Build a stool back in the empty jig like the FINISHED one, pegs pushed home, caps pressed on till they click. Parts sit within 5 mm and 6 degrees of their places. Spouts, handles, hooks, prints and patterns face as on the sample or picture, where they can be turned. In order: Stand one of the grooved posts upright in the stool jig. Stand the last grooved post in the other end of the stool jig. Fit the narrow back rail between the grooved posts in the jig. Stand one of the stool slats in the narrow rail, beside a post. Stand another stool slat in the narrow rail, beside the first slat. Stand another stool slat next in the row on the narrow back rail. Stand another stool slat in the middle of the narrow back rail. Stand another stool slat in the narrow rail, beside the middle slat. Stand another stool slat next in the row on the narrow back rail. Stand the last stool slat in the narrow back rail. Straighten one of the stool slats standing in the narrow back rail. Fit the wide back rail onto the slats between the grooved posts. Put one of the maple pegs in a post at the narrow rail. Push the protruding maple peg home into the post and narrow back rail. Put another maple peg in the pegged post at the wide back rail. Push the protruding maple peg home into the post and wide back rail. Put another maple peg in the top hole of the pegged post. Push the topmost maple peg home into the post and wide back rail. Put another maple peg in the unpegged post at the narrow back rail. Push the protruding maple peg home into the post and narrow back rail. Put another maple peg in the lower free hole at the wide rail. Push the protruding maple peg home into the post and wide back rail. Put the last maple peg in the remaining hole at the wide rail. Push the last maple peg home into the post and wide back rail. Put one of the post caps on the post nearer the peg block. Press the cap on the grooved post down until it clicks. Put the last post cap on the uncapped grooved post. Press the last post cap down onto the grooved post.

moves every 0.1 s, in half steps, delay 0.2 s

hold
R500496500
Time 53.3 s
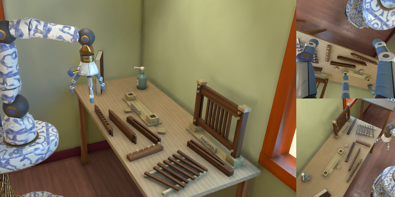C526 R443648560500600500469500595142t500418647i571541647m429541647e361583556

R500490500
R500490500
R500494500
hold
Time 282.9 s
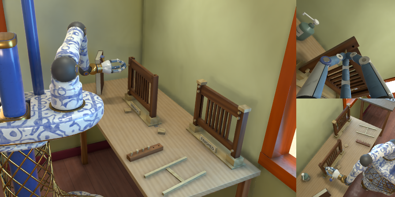C526 R472671710590502543538450422000t500492647i507503647m494503648e416600640

R523500512t500523485i471484476m529483475
R523500512t500533473i460478457m540477456
R519500507t500534472i459477454m541477453
R515500505t500534472
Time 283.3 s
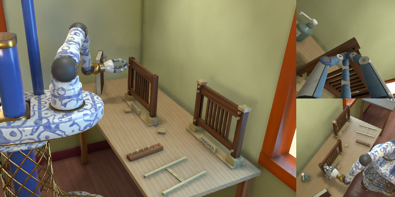C526 R476671712590502543538450422000t500493647i507503647m495503647e418601640

R514500507
R518500509
R522500509
R524500510
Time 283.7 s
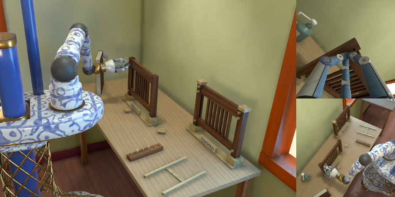C526 R477671713590502543539450422000t500494646i507503647m495503647e419602641

R524500510
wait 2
R512500504
R498500495499500502500
R483502476498502504500
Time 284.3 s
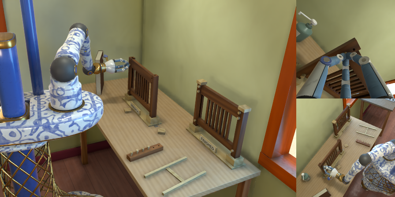C526 R477671713590502543539450422000t500494646i507503647m495503647e419602641

R472506453498504508500t500533473i460477455m540477454
R485516428496506518500t500524481i468482469m531481468
R506526411494508526500t500503495i490495490m508494490
R523530404492512530500t500488501i508505499m490504499
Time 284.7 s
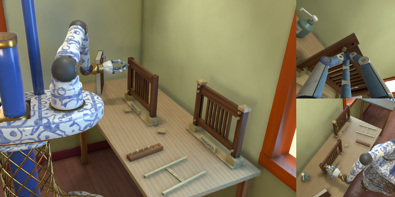C526 R474672706591507542540451422000t500495645i506503647m496504647e418598640

R528530402492512530500t500487502i511507501m488506501e529448477
R531530402493512532500
R531530402493512532500
R532528400492510534500
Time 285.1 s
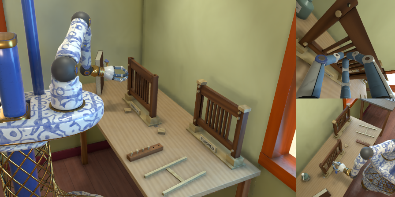C526 R478679685589528535545456422013t500484646i512507646m488507646e423586635

R532528400492510534500m499501500
R532528400492510534500
R531528402492508534500
R532526400494506535500
